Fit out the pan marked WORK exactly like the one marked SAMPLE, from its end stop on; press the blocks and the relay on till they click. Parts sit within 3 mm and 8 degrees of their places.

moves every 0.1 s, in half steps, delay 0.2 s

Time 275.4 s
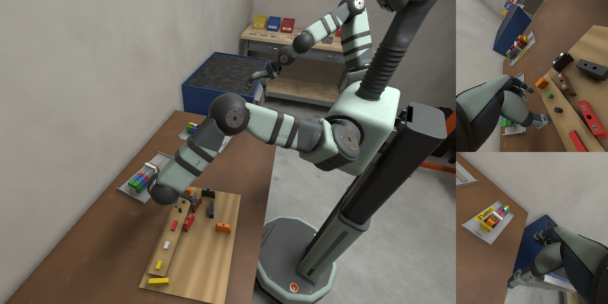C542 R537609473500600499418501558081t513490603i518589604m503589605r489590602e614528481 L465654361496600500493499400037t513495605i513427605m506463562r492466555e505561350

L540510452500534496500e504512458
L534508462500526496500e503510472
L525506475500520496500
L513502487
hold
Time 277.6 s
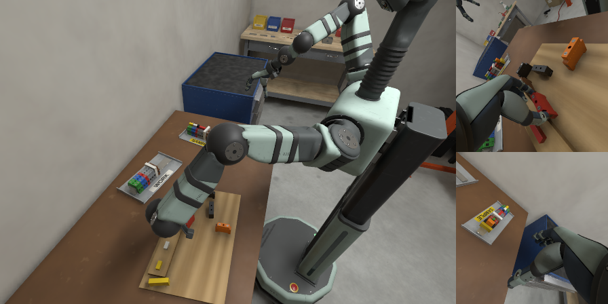C542 R537609473500600499418501558081t513490603i518589604m503589605r489590602e614528481 L475664348500600500462500407027t513488605i513433606m506463563r492466556e504571338

Lt499499500i500502500
Lt500493499i501506499m500500499r500500499
Lt500488498i501511498m500500497r500500497
L502486502t501487498i501513498
L500466506t501486497i501514497m500500497
L495454514500494500500m500500497r500500498
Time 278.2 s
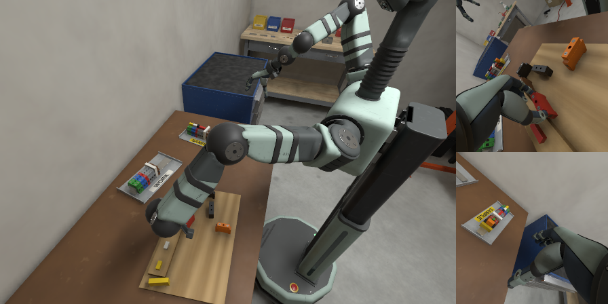C542 R537609473500600499418501558081t513490603i518589604m503589605r489590602e614528481 L475664348500600500462500407024t513486605i513436605m506463561r492466554e504571338

L487454527500484500500r500500498
L480462539500474500500t501486498m500500497r500500498
L471470552500468500500
L465476558500464500500m500500497r500500498
L463476560500462500500
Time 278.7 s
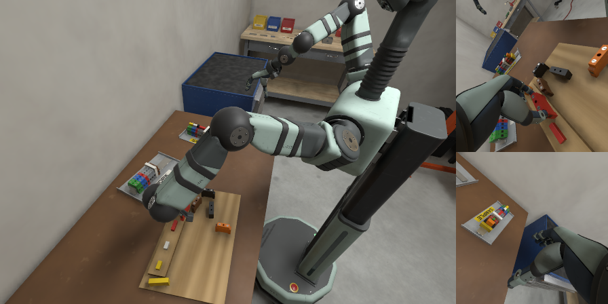C542 R537609473500600499418501558081t513490603i518589604m503589605r489590602e614528481 L471654353500600500473500404023t513486604i512436605m506463557r492466551e506563340

L465474560500462502500
L465476560500464502500m500499498r500499498
L465478562500464502500
L465480560500462500500
L463482560500462500500
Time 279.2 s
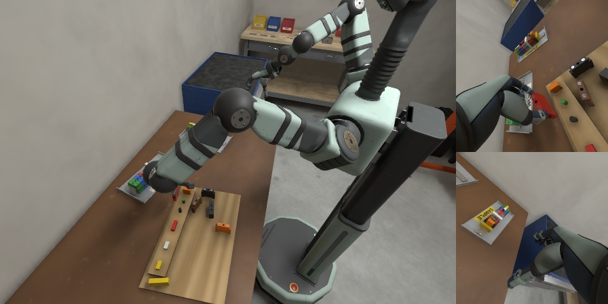C542 R537609473500600499418501558081t513490603i518589604m503589605r489590602e614528481 L460647370500600500510500401024t513486605i512436605m506463553r492466548e508556347

L463486560500464502500r500499499
L463490560500464502500
L465492560500462502500
L465494560500462502500
L465496560500462502500
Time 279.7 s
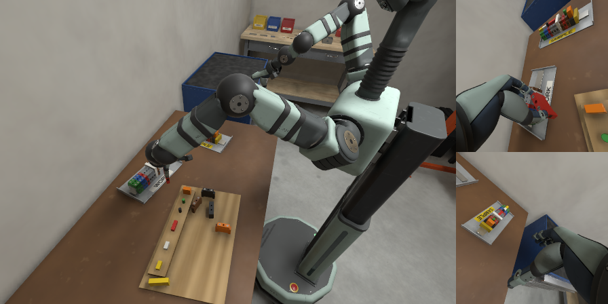C542 R537609473500600499418501558081t513490603i518589604m503589605r489590602e614528481 L450644385501600500541500409024t513486605i512436605m506462553r492465547e509553356

L465500560500462502500
L463502560500464502500
L465502560500464502500
L465502560500462502500
L471506554500464502500
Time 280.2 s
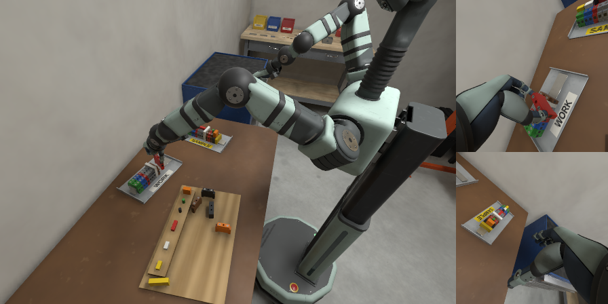C542 R537609473500600499418501558081t513490603i518589604m503589605r489590602e614528481 L438644403500600501572501431024t513486605i512436605m506462553r492464547e509554368

L478510541500466502500
L485526527500474500500
L493550514
L498564504
L504558496498500502500
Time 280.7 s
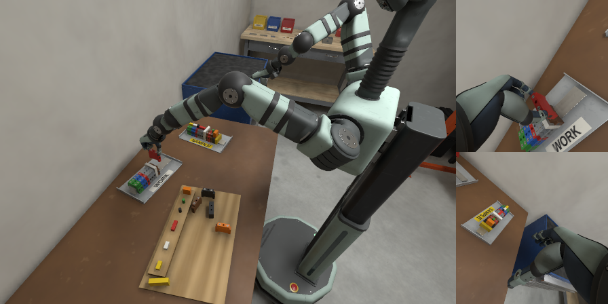C542 R537609473500600499418501558081t513490603i518589604m503589605r489590602e614527481 L431649414500600501589500454024t513486605i512436605m506462553r492464547e509561380

L506538494
L506514498
hold
hold
hold
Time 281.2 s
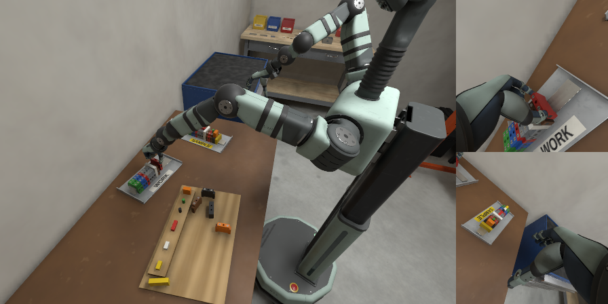C542 R537609473500600499418501558081t513490603i518589604m503589605r489590602e614527481 L431661414499600500589500455024t513486605i512436605m506462553r492464547e507570381

L500500494504500498500
L497504488508500496500
L497508484
L497510488504500498500
L500510494
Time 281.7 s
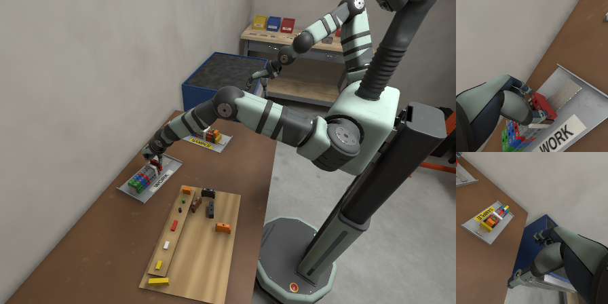C542 R537609473500600499418501558081t513490603i518589604m503589605r489590602e614527481 L431661412501600503589500455024t513486605i512436605m506462553r492464547e506571379

L504510498
L504512500
L504512500
hold
L504510498
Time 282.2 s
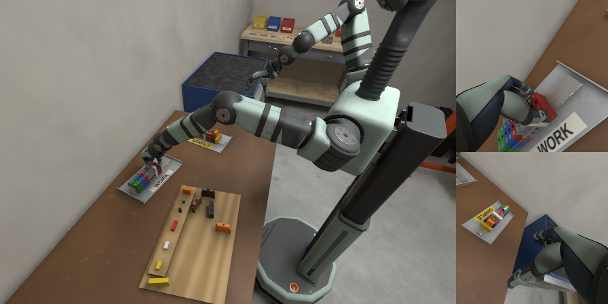C542 R537609473500600499418501558081t513490603i518589604m503589605r489590602e614527481 L430664412502600504589500455024t513486605i512436605m506462553r492464547e505574378

hold
hold
L504504498t500489498i501509499r500499500
L504498498t500496500i500503500r500499500
Lt500501500i500499500r500501500
L504498498r500501500
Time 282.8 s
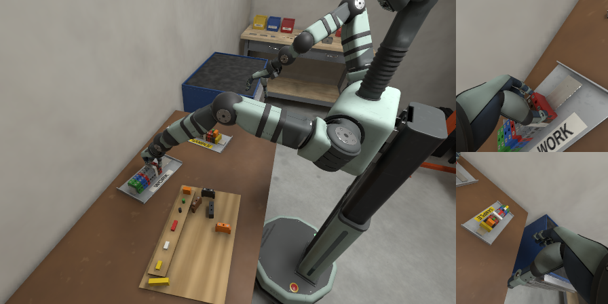C542 R537609473500600499418501558081t513490603i518589604m503589605r489590602e614528481 L430664412502600505589501455024t513486605i512436605m506462553r492464547e505574378

Lt500501500
Lt500501500i500499500
Lt500503500i500498500
Lt500506500i500493500m500501503r500501502
Lt500506500i500493500m500500505r500501504
Li501496500m500500505r500501506
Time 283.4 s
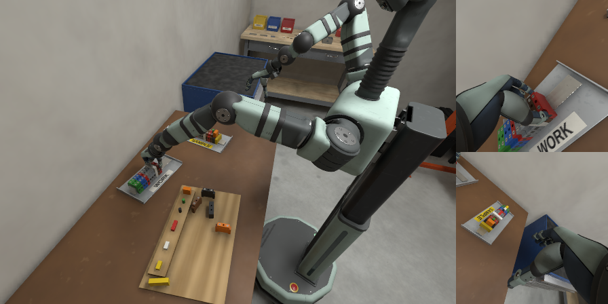C542 R537609473500600499418501558081t513490603i518589604m503589605r489590602e614527481 L430664411502600504589500455028t513488605i512433605m506462553r492465547e505574378

L504494500m500500505
L504476500m500500504r500500504
L504454498m500501504r500500503
L515444489500508502500
L527446479500516500500
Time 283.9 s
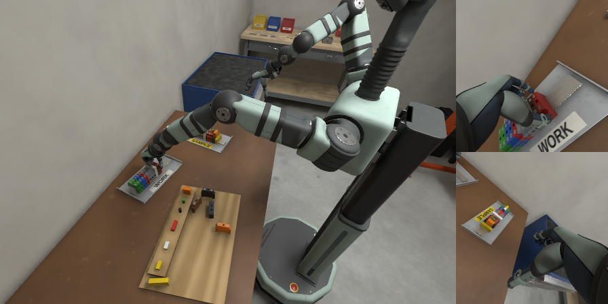C542 R537609473500600499418501558081t513490603i518589604m503589605r489590602e614527481 L430662411502600504589500455037t513494605i513428605m506463560r492466553e505572378

L533462472500526500500
L534480470500534500500
L536492466498538500500
L540494464498538500500
L544494464500538500500
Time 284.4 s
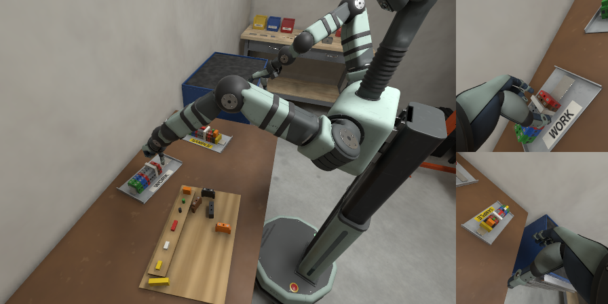C542 R538608473500600499418501558081t513490603i518589604m503589605r489590602e614527481 L436651406502600504579501439036t513495605i513428605m506464562r492466555e507560372

L544492462500538500500
L544494462500538500500
L544496464500538500500
L544500462500538500500
L542500464498538500500
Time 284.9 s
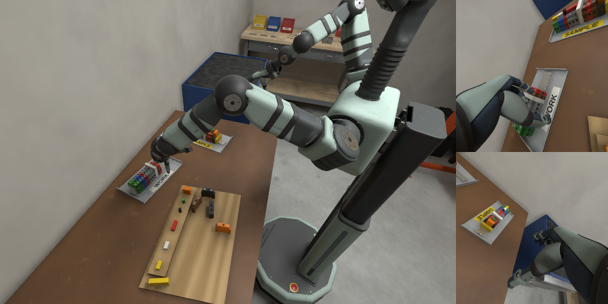C542 R537609473500600499418501558081t513490603i518589604m503589605r489590602e614527481 L446650397502600502556501417036t513495605i513428605m506464562r492466555e507557363

L544502464498538500500
L544504464500538500500
L544504462500538500500
L544506462500538500500
L544508464500538500500
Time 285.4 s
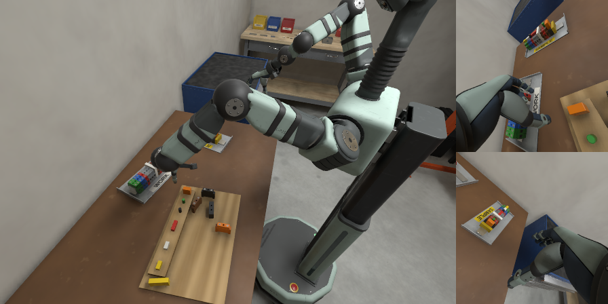C542 R537609473500600499418501558081t513490603i518589604m503589605r489590602e614528481 L458651386501600501520501402036t513495605i513428605m506464562r492466555e507557357

L544510464500536500500
L544510462500536500500
L544510464500538500500
L542510464500538500500
L540510464500536500500
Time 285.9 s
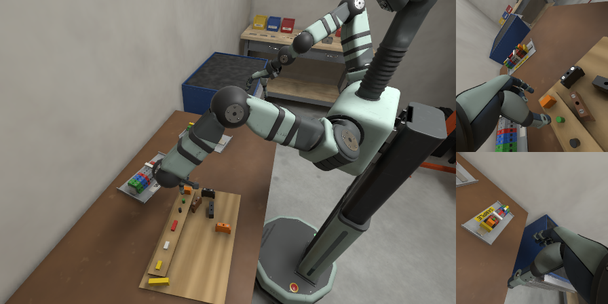C542 R537609473500600499418501558081t513490603i518589604m503589605r489590602e614528481 L469654375501600500485501401036t513495605i513428605m506464562r492466555e506559354

L535508472500528500500
L527506481498520500500
L515502489
L506498498500504500500
hold
